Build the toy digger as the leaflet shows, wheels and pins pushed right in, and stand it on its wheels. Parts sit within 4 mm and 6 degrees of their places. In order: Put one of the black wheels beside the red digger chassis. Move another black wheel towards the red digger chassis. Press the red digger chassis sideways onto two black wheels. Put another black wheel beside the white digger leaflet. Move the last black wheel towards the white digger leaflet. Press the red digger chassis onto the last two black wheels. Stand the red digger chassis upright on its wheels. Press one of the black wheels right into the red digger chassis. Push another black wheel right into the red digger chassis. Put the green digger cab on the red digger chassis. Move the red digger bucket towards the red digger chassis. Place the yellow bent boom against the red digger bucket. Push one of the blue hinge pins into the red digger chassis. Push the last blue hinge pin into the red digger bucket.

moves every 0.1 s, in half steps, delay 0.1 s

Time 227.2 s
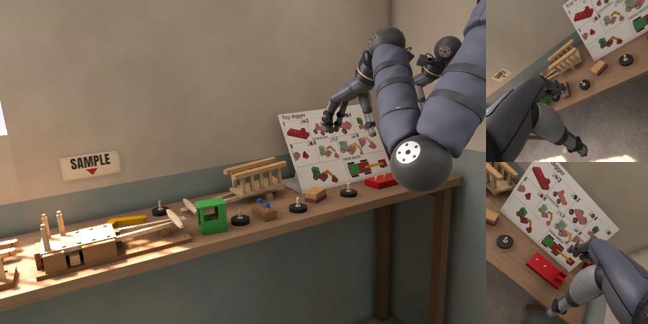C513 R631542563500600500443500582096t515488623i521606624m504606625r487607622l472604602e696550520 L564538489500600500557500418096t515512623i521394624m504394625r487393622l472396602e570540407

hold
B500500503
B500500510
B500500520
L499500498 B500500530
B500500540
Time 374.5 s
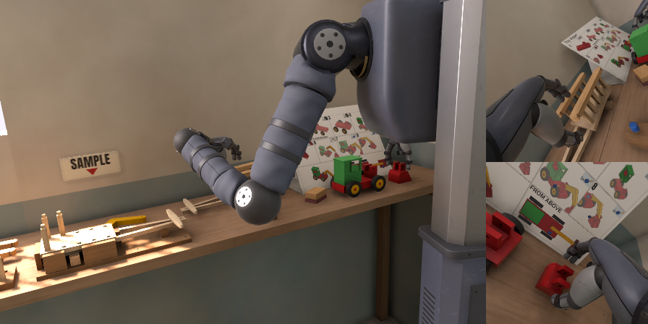C513 R635585592500600501454499589067t515505625i524588625m506588626r490540566l478539559e685557504 L481570538525587542467548419063t516493625i524414626m506416626r490460566l479462559e498560438

R507468526497466499500 L408520490475476500500t500496500i500501500m500503499l500499500
R508480527498464501500 L411520491476474502500t501483498i499508499m500509498r500500498l500499498
R506480528500464500500 L413520490478472501500t500496500i500502500m500502500r501500500l501500500
R505480527500464500500 L415518489479470500500t500504500i500499500m500497501r500500501l501500501
R505478527500464500500 L415518489480470502500
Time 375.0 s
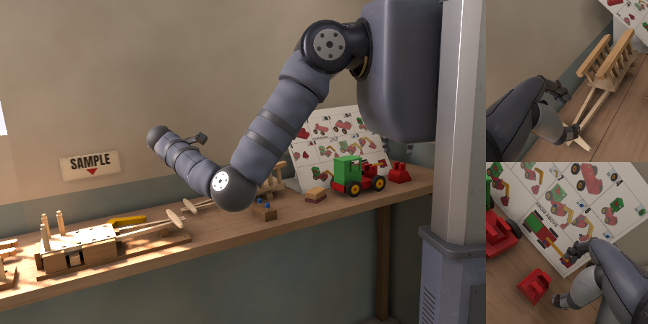C513 R636577599501600500428501569067t515505625i524588625m506588626r490540566l478539559e686548515 L455576535518595526490528405046t515482624i523420625m506422625r490460565l479461559e488554440

R504480525501466502500 L417518490481470503500m500497500
R505482522501468502500 L418518492483470502500
R505486518500476500500 L420518491483468502500
R504490512500484500500 L423518492484468504500
R500496504500492500500 L425518491486468503500
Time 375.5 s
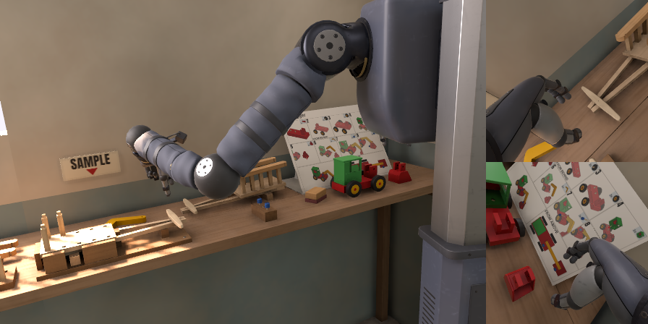C513 R638572605500600500411500546067t515505625i524588625m506588626r490540566l478539559e683541524 L432581532511598514518511402056t515489624i523418625m506418625r490460566l479461560e480548444

R501498502 L425518491488466504500
L426518490488466504500
L426516490489466506500
R500500500 L429516491491466505500
L430516492492466507500
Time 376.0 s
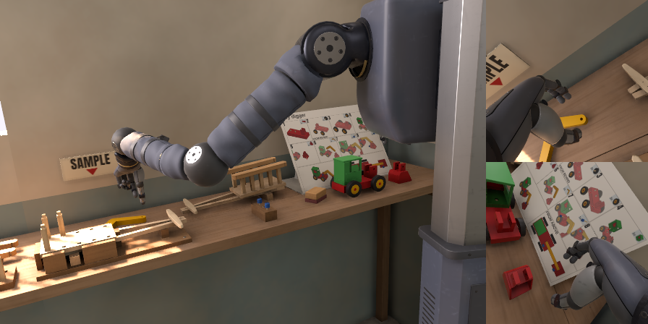C513 R638572605500600500410500544067t515505625i524588625m506588626r490540566l478539559e683541524 L411586529505600505548502412056t515489624i523418625m506418625r490460566l479461560e475543451

L434516492492468507500
L442514493494472506500
L454510495496478505500
L469506497497484504500
L485504497499492503500
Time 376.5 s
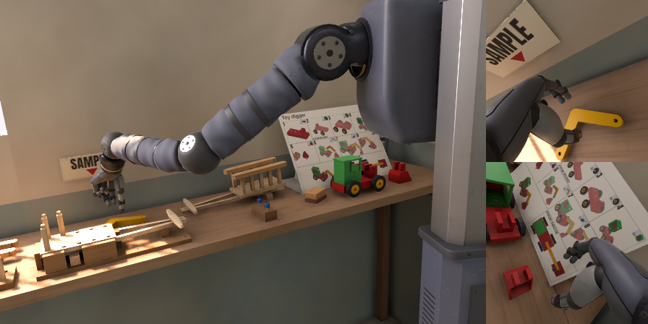C513 R638572605500600500410500544067t515505625i524588625m506588626r490540566l478539559e683541524 L395590527501600500569500428056t515489624i523418625m506418625r490460566l479461560e472539459

hold
hold
hold
L500514500
L500532500
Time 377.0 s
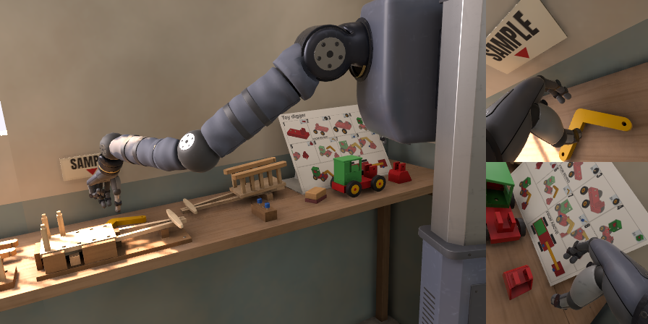C513 R638572605500600500410500544067t515505625i524588625m506588626r490540566l478539559e683541524 L394591527500600500571500429056t515489624i523418625m506418625r490460566l479461560e472539459

L502544499
L502548499
L500540500
L500526500
L502514499
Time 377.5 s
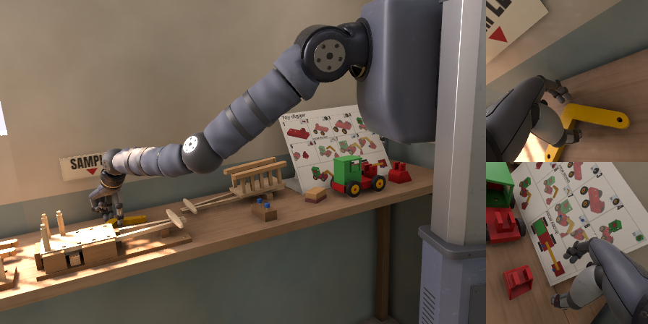C513 R638572605500600500410500544067t515505625i524588625m506588626r490540566l478539559e683541524 L394602527500600500570500429056t515489624i523418625m506418625r490460566l479461560e474541463

hold
hold
Lt500495500i500504500m500504500
Lt500487500i500512500m500512500
Li500512500m500512500
Lt500489500i500511500m500511500
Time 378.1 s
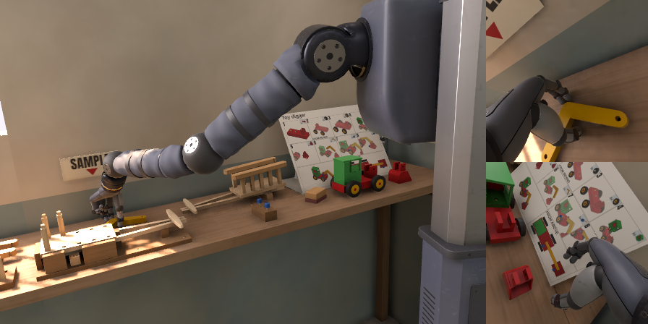C513 R638572605500600500410500544067t515505625i524588625m506588626r490540566l478539559e683541524 L394603527500600500570500429040t515481624i523426626m506426625r490460566l479461560e474541463

Lt501486497i500508498m500507498r500500499l500500499
Lt503470489i498516495m499515494r500500497l500500497
L500494500t505460481i497521492m499519491
L500472500t504462483r500500497l501500497
L504444500500498500500i498522493m500520492r500500497
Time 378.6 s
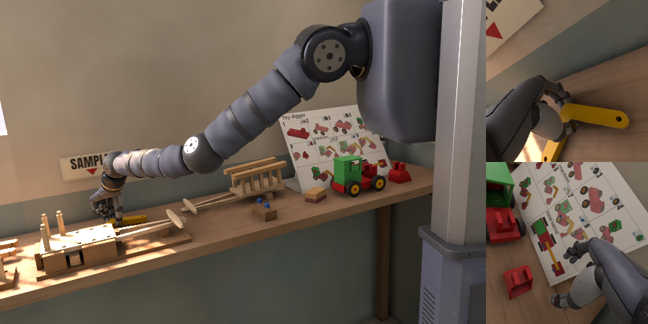C513 R638572605500600500410500544067t515505625i524588625m506588626r490540566l478539559e683541524 L394602527500600500570500429024t516471623i523432625m505433624r490460563l479461557e474541462

L519422497t503467485i498521493m500518492r500500497l501499498
L532412496500496500500t502472489i498516495m501514494r500500497l500500498e502502453
L540408494500494500500t501480493i498512497m501510496l500500498e505504459
L545410494500494500500t500487496i499508498m501507498r500499497l500500498
L547412495499494498500t500491498i499506499m500505499l500499498
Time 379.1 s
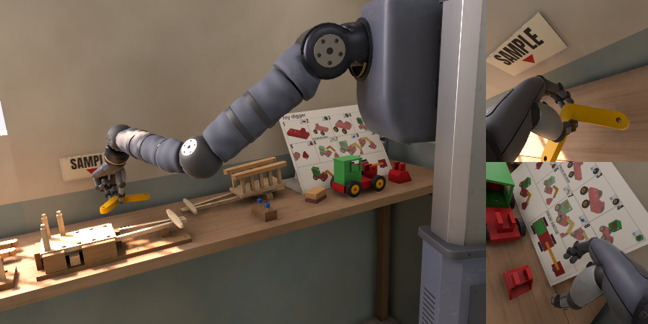C513 R638572605500600500410500544067t515505625i524588625m506588626r490540566l478539559e683541524 L401579526499600500573501432025t515472624i524433625m506433625r490460559l479460553e474541451

L553418494499494498500t500493499i499505499m500504499r500499498
L566428492499494498500r500499498l500499499
L579442491499492498500t501487497i499507498m500506498l500499499
L587456489499490498500t502485496m500507498r499499499l500499499
L592468489499488498500t502484496i498509498m500508498r499498499
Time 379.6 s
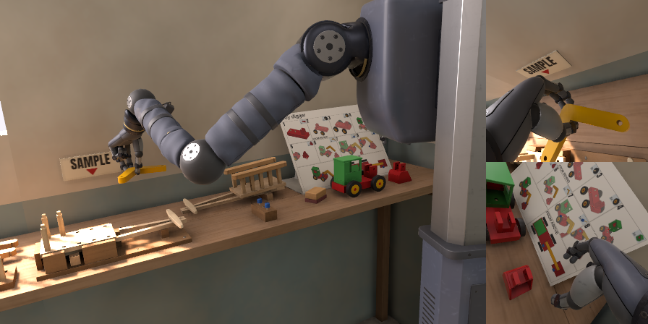C513 R638572605500600500410500544067t515505625i524588625m506588626r490540566l478539559e683541524 L419560524499600500578501437026t515474624i524433625m506433625r490458556l478459551e477544444

L596482489499488498500t502483495i498509498
L599496490499488498500m500508497
L599512490501488497500t501484496
L596526489499490498500t501486496i499508498m500507497e535528481
L592538489499490498500t501486497e538528477
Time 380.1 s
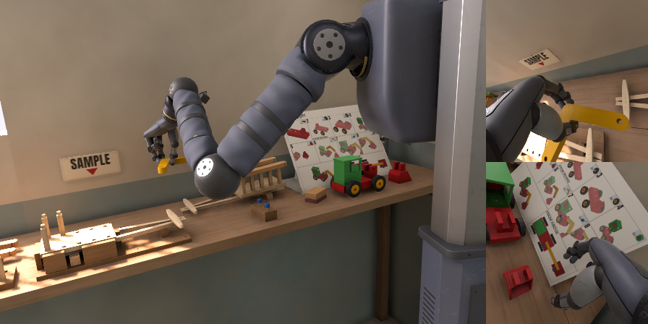C513 R638572605500600500410500544067t515505625i524588625m506588626r490540566l478539559e683541524 L446558520499600501584501446025t515474624i524433625m506433625r490457556l478458551e486551439

L586550490499490498500t501487497m500506498e543530479
L575564491499492498500e548530476
L562574494499494498500t501487497i498507498e552528474
L552582495499494498500t501488497m500505498e554524473
L546588496499494498500e553520471
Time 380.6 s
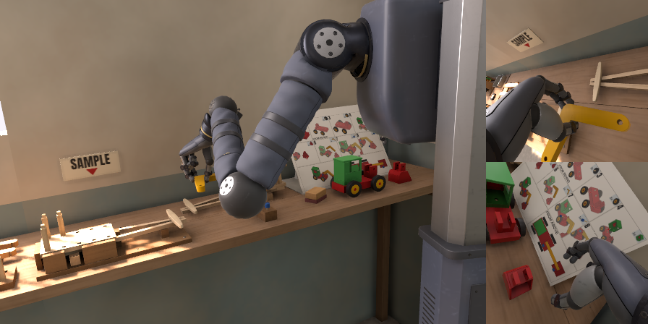C513 R638572605500600500410500544067t515505625i524588625m506588626r490540566l478539559e683541524 L466575518500600500588500453026t515474624i524433625m506433625r490457556l478458551e499559432

L541584496500496500500e550518475
L537576496500496500500t501487497e545516478
L528558496t502486496m500506498
L519540497500498500500
L508520498
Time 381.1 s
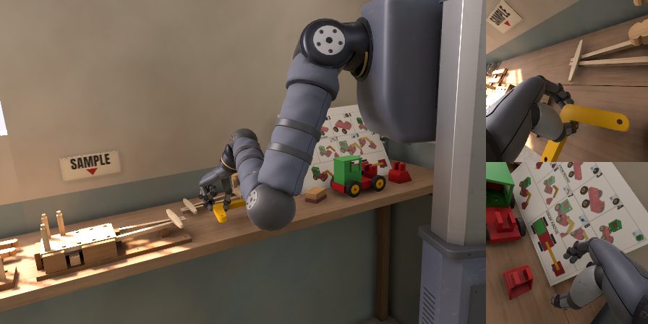C513 R638572605500600500410500544067t515505625i524588625m506588626r490540566l478539559e683541524 L476595517500600500590500457025t515474624i524433625m506433625r490457556l478458551e510563427

Lt501484496i499509498m500507498
L500500500t501482495i499510497m500508497
Lt501481494
L500500500t501482495
L498506501i498509498
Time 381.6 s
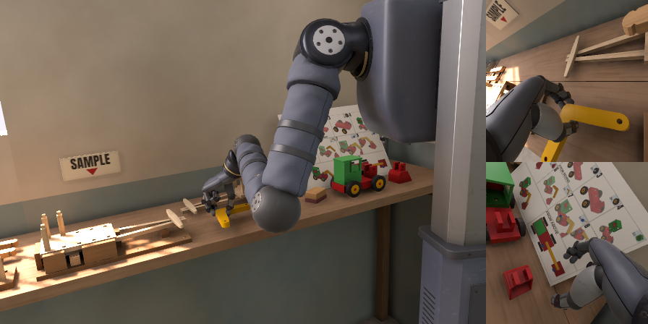C513 R638572605500600500410500544067t515505625i524588625m506588626r490540566l478539559e683541524 L477597517500600500590500457025t515473624i524434625m506433625r490457556l478458551e510563427

L496516502
L496524500500502500500
L496524500
L498520501t502484496m500507498
L500514500
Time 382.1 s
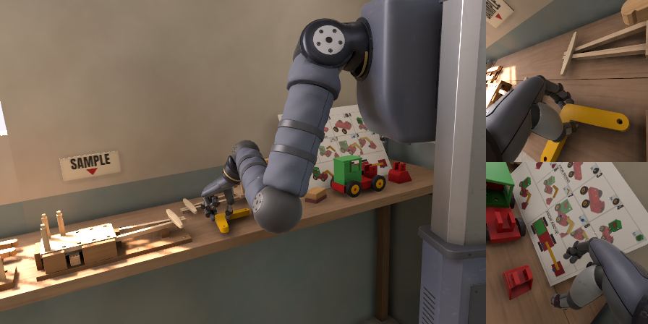C513 R638572605500600500410500544067t515505625i524588625m506588626r490540566l478539559e683541524 L476602517500600499590500456025t515473624i524433625m506433625r490457556l478458551e511563427

L500506500t502485496i499509498
Li499508498
Lt501486497m500506498
Lt501487497i498507498
Lt501491498i499505499m500504499
Lt500497500i500502500m500501500
Lt500501500i500499500m500499500
Lt500502500i500498500m500498500
Lt500503500i500497500m500497500
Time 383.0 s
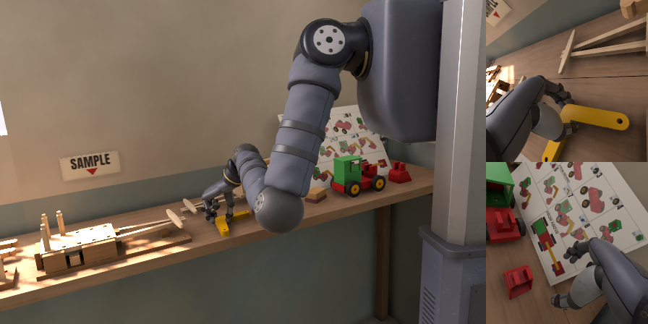C513 R638572605500600500410500544067t515505625i524588625m506588626r490540566l478539559e683541524 L476603517500600500590500456028t516475625i524432626m506432625r490457556l478458551e512563427

Lt500504500i500495500m500496500
Lt500512500i500486500m500488500r500502504l500502504
Lt500513500i499486500m500490500l500501503
Lt500511499i499488499m500492500r500502506l501502506
Lt500502500i499493499l501500503
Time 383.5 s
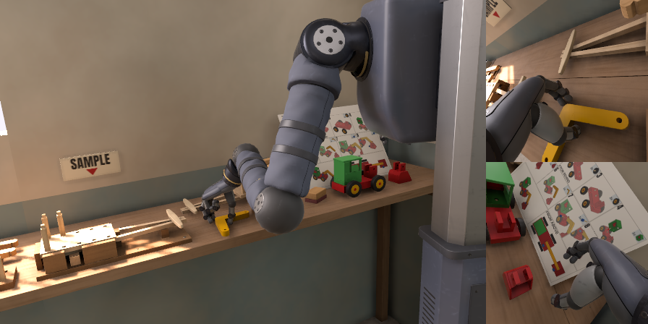C513 R638572605500600500410500544067t515505625i524588625m506588626r490540566l478539559e683541524 L476603517500600500590500456053t515488624i524419625m506421625r490459559l478460554e512563427

L500498500t500498500i500499500m500497500r500500504l500500503
L500472500t500497500i500504500r500500502l500500502
L499448503500504500500t500498500i501505501m500499500r500500502
L501446506494514497500m500501500r500500502l501500501e458486511
L503458510485524494500m500502500l501500501
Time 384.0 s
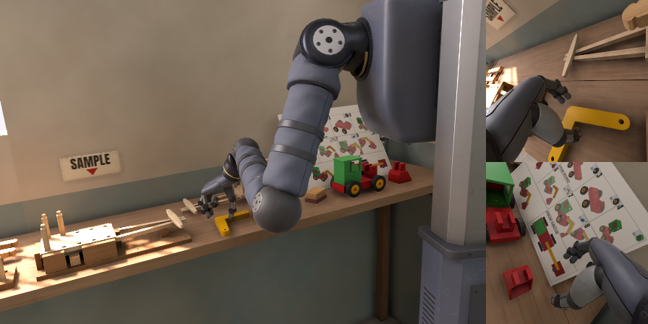C513 R638572605500600500410500544067t515505625i524588625m506588626r490540566l478539559e683541524 L476596517500600499589499454053t515487624i524419625m506418625r490459564l478461558e507562428

L502474512480528493500i500501500
L503484514480530493500
L503488514482530492500
L504490512482530492500
L505492509483532493500
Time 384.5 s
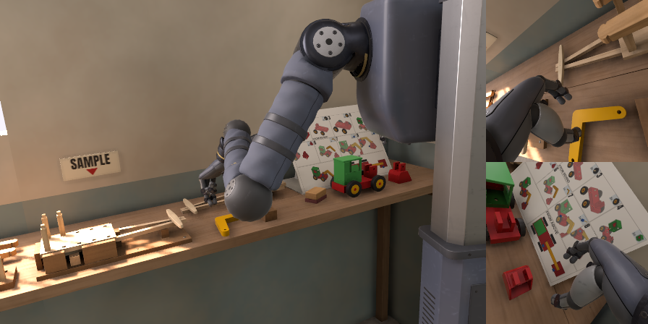C513 R638572605500600500410500544067t515505625i524588625m506588626r490540566l478539559e683541524 L477590520504598481573484433052t515487624i524420626m506420625r490459566l479461559e494557435

L503494505485532492500
L503496501486532491500
L504498498486532491500
L503500496488532491500
L502500495488532491500
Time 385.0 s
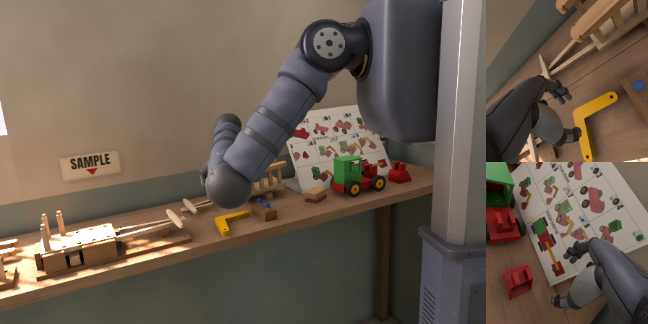C513 R638572605500600500410500544067t515505625i524588625m506588626r490540566l478539559e683541524 L478588520503594465548468418052t515487624i524420626m506420625r490459566l479461559e486552438

L502500495488532491500
L502498495490532490500
L502498495493534490500
L502498495493534490500
L501498493494534489500
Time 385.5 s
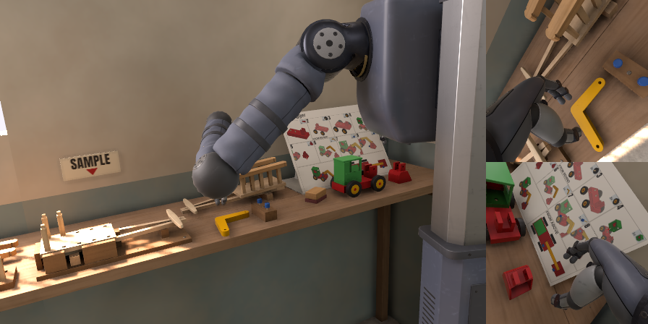C513 R638572605500600500410500544067t515505625i524588625m506588626r490540566l478539559e683541524 L478588518498590456516457411052t515487624i524420626m506420625r490459566l479461559e480546440

L501498493494534489500
L501498493496534488500
L501496493497534490500
L499496494499532489500
L499496494501532488500
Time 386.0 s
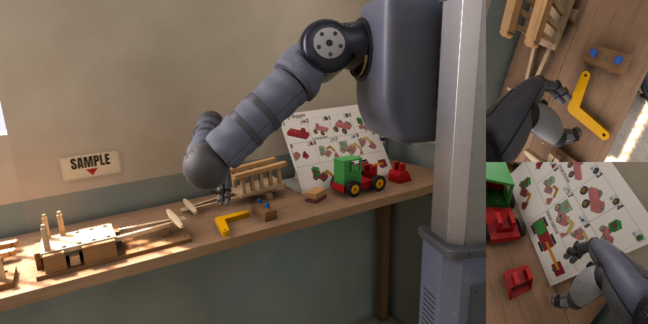C513 R638572605500600500410500544067t515505625i524588625m506588626r490540566l478539559e683541524 L478587516492588454483453413052t515487624i524420626m506420625r490459566l479461559e476542440

L499498494501534488500
L499498494502534487500
L499496494502534487500
L499496494505534488500
L499496494507532487500
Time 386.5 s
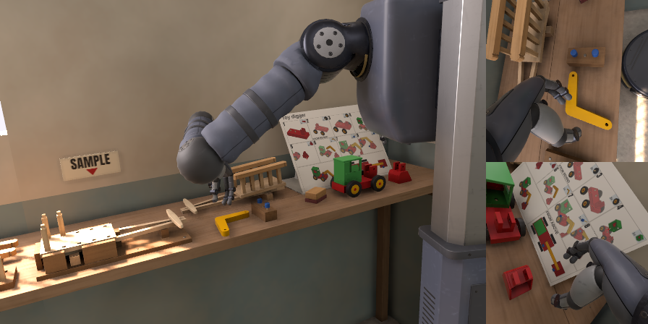C513 R638572605500600500410500544067t515505625i524588625m506588626r490540566l478539559e683541524 L477587515488590459451458424052t515487624i524420626m506420625r490459566l479461559e474539440

L499496494507532487500
L497496495509532488500
L497496495509532488500
L499498494511532487500
L498498492511532487500
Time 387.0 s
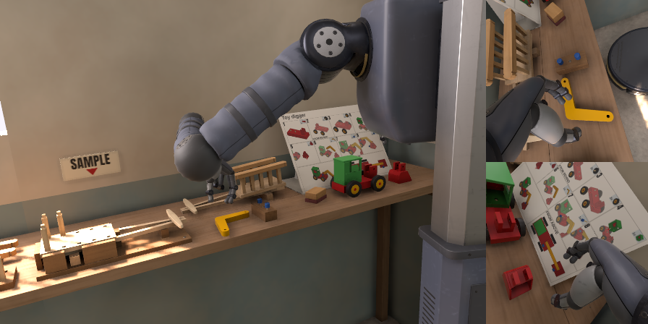C513 R638572605500600500410500544067t515505625i524588625m506588626r490540566l478539559e683541524 L477586514488595470425472440052t515487624i524420626m506420625r490459566l479461559e474538439

L499502489514530488500
L500506487517530489500
L500512484517530489500
L500514484517528489500
L500512484517526489500
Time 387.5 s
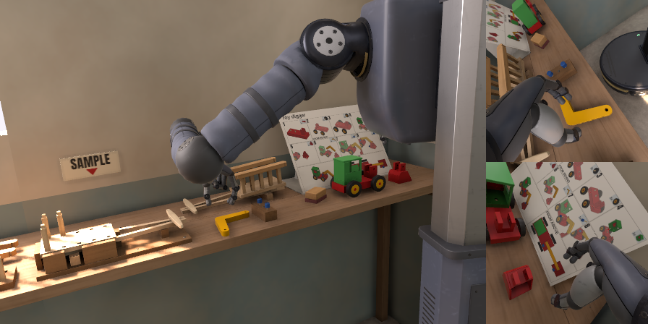C513 R638572605500600500410500544067t515505625i524588625m506588626r490540566l478539559e683541524 L477588511493599488408489462052t515487624i524420626m506420625r490459566l479461559e476539435

L500510484517524489500
L501508488511518492500
L500506491508512493500
L500504496
L500502500502502499500
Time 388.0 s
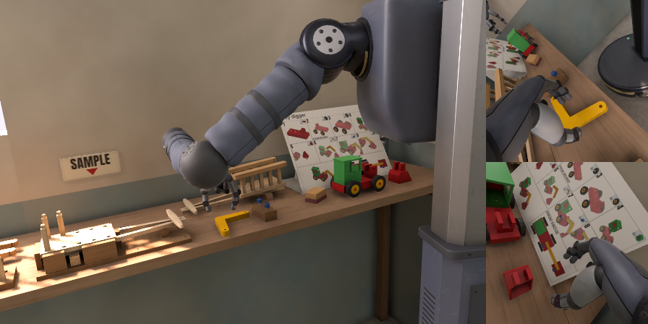C513 R638572605500600500410500544067t515505625i524588625m506588626r490540566l478539559e683541524 L477590508500600500403500478052t515487624i524420626m506420625r490459566l479461559e478541433

hold
L500500500
L500502500t500497500i500503500m500503500
L500514500t500490499i499505499m500504499
L500530500t499498500i500502500m500502500
L499542498t500490499i499506499m500505499r500500499l500500499
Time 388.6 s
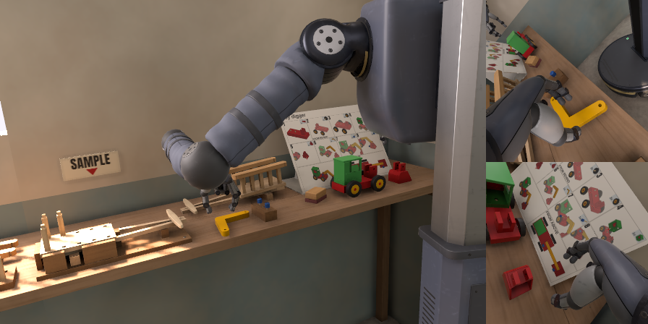C513 R638572605500600500410500544067t515505625i524588625m506588626r490540566l478539559e683541524 L477592508500600500402500478042t515481624i523424625m506423625r490459566l479461559e478542434

L501548497t500503501i500499501m500499501r500501500l500500501
L500540500i500498500
L500526500r500500501
L500514500t500502500
hold
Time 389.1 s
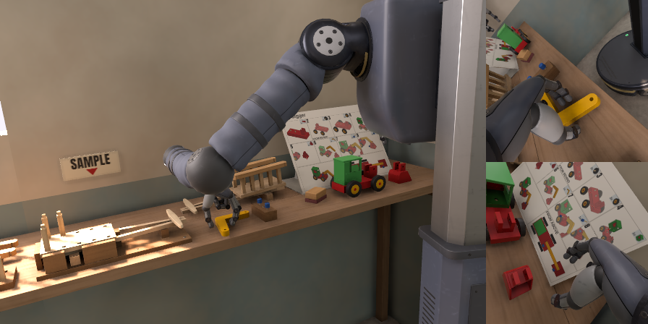C513 R638572605500600500410500544067t515505625i524588625m506588626r490540566l478539559e683541524 L477602508500600500402500478045t515483625i523423625m506422626r490460566l478461560e480544435

hold
hold
Lt500491500i500508500m500509500
Lt500487500i500511500m500512500
Lt500488500i500511500m500513500
Lt500493498i500503499m500504498l500500499
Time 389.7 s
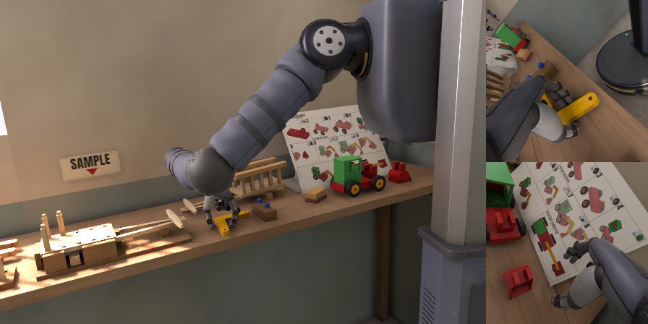C513 R638572605500600500410500544067t515505625i524588625m506588626r490540566l478539559e683541524 L477603508500600501402500478027t515474625i524432625m506432626r490460566l478461560e480544435

Lt502477492i499511497m500512495r500500497l501500498
Lt504463483i498518494m499518491l501500497
L503484501t505461481i497521493m499521491r500500497
L503456501r500500497l501500497
L515434508502502504500m498521490r500500497
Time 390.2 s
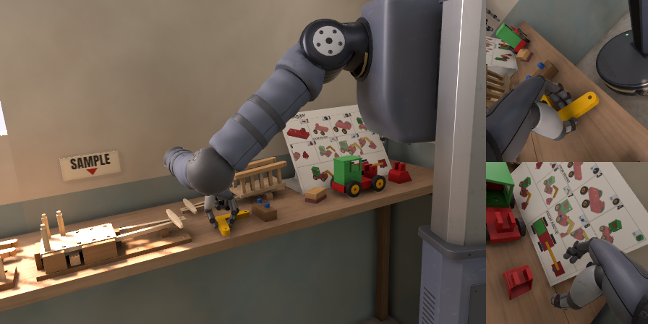C513 R638572605500600500410500544067t515505625i524588625m506588626r490540566l478539559e683541524 L477600509500600501402500478019t516469624i523435625m507435625r490460563l479460557e479543434

L536422517507506508500r500500497l500500498
L552418524507508510500t504463482m499520491r500500497l500500498
L558418528508508511500t503465483i499519493m502518492l500500498
L557418530510506510500t503466484i499518493m502516492r500499497l500499498
L556420529510508510500t502468486i498517494m500516493l500499498
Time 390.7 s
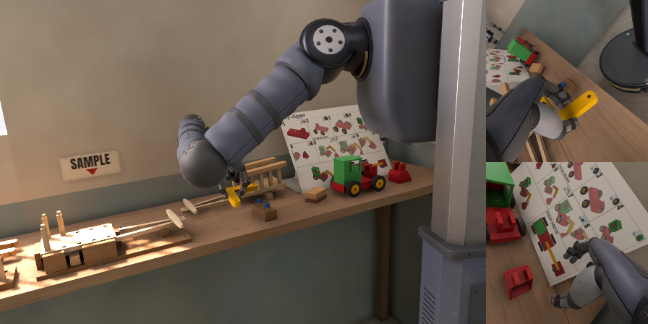C513 R638572605500600500410500544067t515505625i524588625m506588626r490540566l478539559e683541524 L489578514491599507402493483019t516469624i524435625m507436625r490460559l479460553e476539435

L559424529510508510500t502470487i498515495m498515493
L565430531511510512500t502472488i498514495r500499499l500499499
L572438536514510513500t502473489m499514494l500499499
L578448540514510513500r500498499
L582454542515512515500e478478580
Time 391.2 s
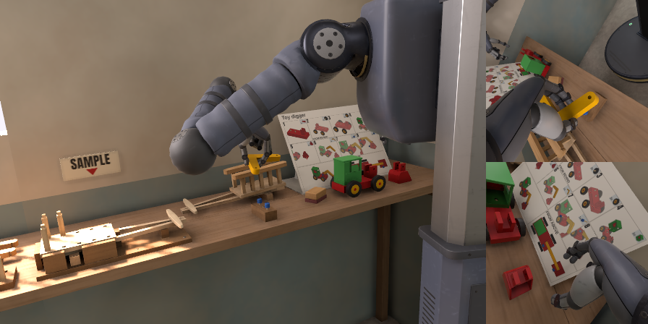C513 R638572605500600500410500544067t515505625i524588625m506588626r490540566l478539559e683541524 L506559524480596519402482490019t516470624i524436625m506435625r490458556l478458551e469533448

L582458542515512515500e490488594
L585464543515512515500e508506607
L588468545518512516500t502471488m499515493e530524618
L590472545518514516500e549532624
L590474545516514516500e560524624
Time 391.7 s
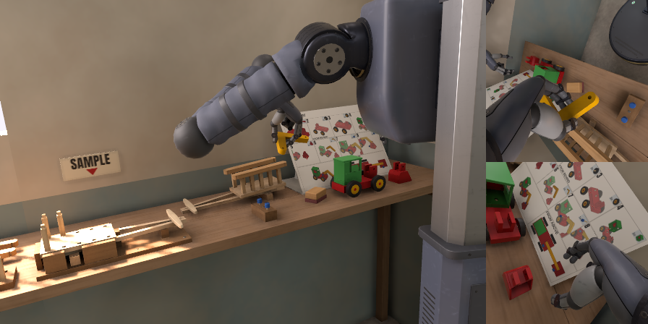C513 R638572605500600500410500544067t515505625i524588625m506588626r490540566l478539559e683541524 L529549536469588535405467498019t516470624i524435625m506435625r490457556l478458551e473536478

L591478546516512516500e556498620
L593484545516512516500e549474612
L592490544517514518500e552466604
L590494545518514517500e562472594
L590498545516514516500e574486583
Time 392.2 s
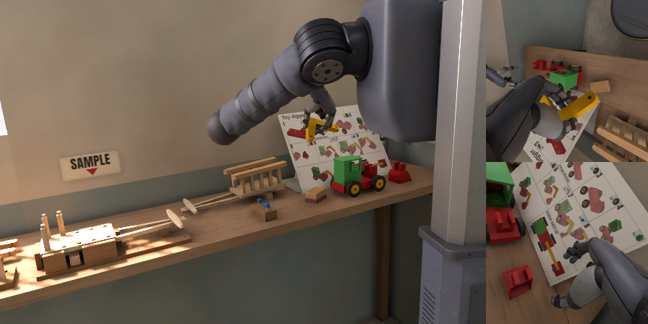C513 R638572605500600500410500544067t515505625i524588625m506588626r490540566l478539559e683541524 L554544549460575552413451503019t516470624i524435625m506435625r490457556l478458551e490531509

L590502545516514516500
L591508546516514516500
L590514545517514518500
L589520543516514516500
L587528544516514516500
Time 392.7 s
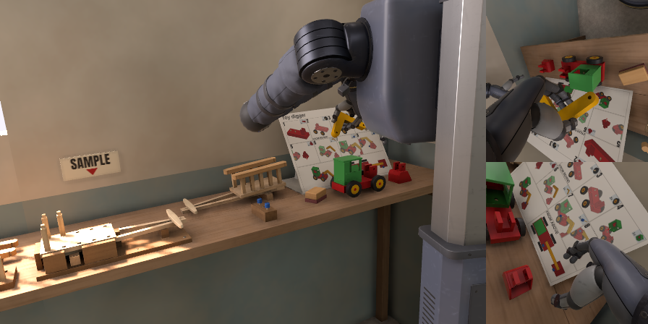C513 R638572605500600500410500544067t515505625i524588625m506588626r490540566l478539559e683541524 L579545563455558568423436505019t515470624i524435625m506435625r490457556l478458551e513528525

L582540542516514516500
L576554539515512515500
L570564537513512511500
L565572533511512512500
L560574531510510510500
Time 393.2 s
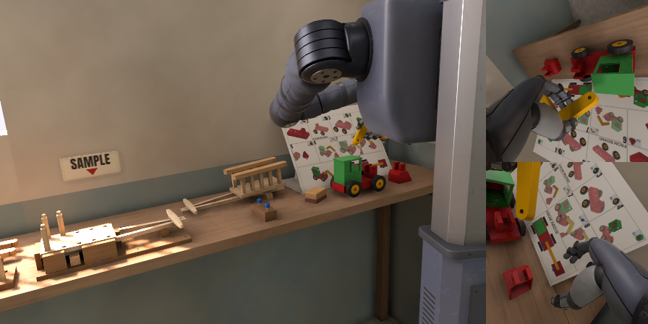C513 R638572605500600500410500544067t515505625i524588625m506588626r490540566l478539559e683541524 L600558574456541580434425503019t515470624i524435625m506435625r490457556l478458551e532530529

L556570529510510510500
L547560524509508509500
L535546518506506506500
L519530510
L505514502500502500500
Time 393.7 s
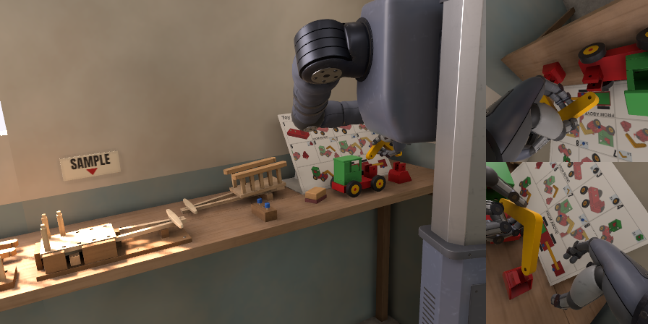C513 R638572605500600500410500544067t515505625i524588625m506588626r490540566l478539559e683541524 L613572581458530585442419500019t515469624i524435625m506435625r490457556l478458551e545533528

hold
hold
hold
L498504501496504500500t501471488i498515495
L496508502494506501500
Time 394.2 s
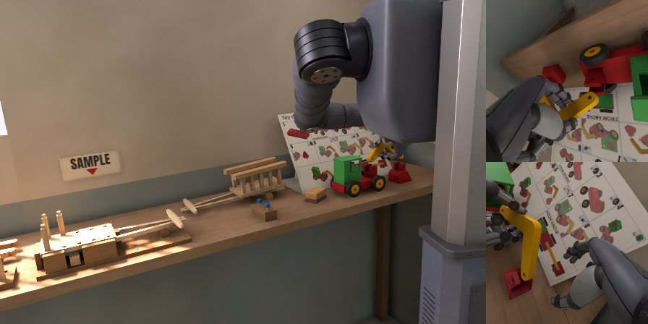C513 R638572605500600500410500544067t515505625i524588625m506588626r490540566l478539559e683541524 L614574581459531586442419501019t515470624i524436625m506435625r490457556l478458551e544533528

L496504500496504502500
L497502499
L500500500
hold
hold
L500502500501498497500
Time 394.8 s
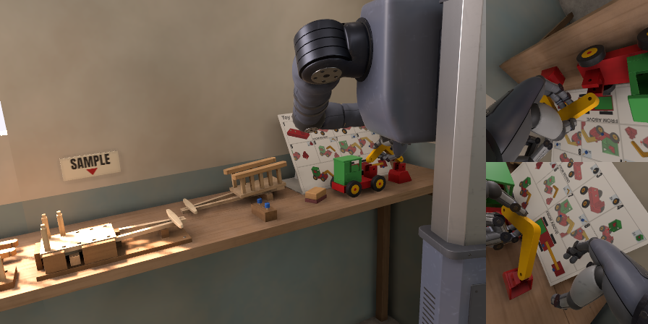C513 R638572605500600500410500544067t515505625i524588625m506588626r490540566l478539559e683541524 L613575582461533586443418505019t514469624i524436625m506435625r490457556l478458551e544533528

L500506500503498496500
L500510500503498496500
L500510500
L498506501505500502500
L498504501509502504500t504471488i498516494m500517492
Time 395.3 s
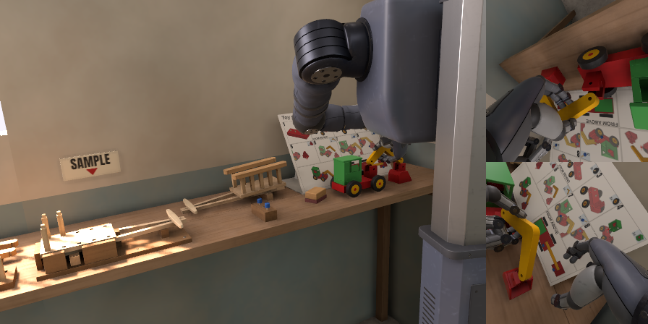C513 R638572605500600500410500544067t515505625i524588625m506588626r490540566l478539559e683541524 L613577582460532586441419502019t514469624i524436625m506435625r490457556l478458551e544534527

L501504497517502507500
L502506492525502512500e511518487
L505508488527502513500e513532477
L505508488527504513500i497515495m498516493e512536475
L502506492521502509500e509528479
